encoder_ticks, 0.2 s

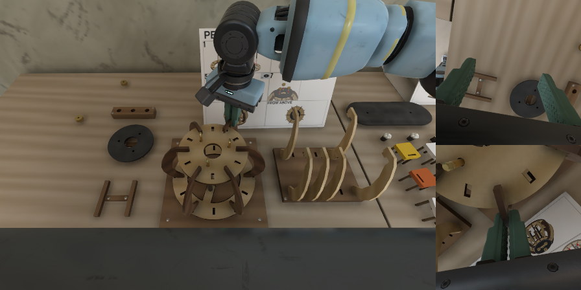R joints 122 17 -98 93 96 -85 -75, 491 -35 166, -1 -1 -100, 49 87 -1, 5. L joints 142 76 -99 119 -85 110 -46, 395 426 279, -2 21 -98, 100 5 -1, 76. Torso joints 419. Base. Head 0 57. Camera 177 0 533, 54 0 -84, 0 -100 0
3431,2244,938,3107,3140,1086,1193,5,3662,2911,916,3397,1082,3301,1522,76,419,0,0,2048,2048,2697

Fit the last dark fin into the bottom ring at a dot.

3425,2243,935,3107,3133,1091,1194,0,3662,2911,916,3396,1082,3301,1521,76,419,0,0,2048,2047,2697
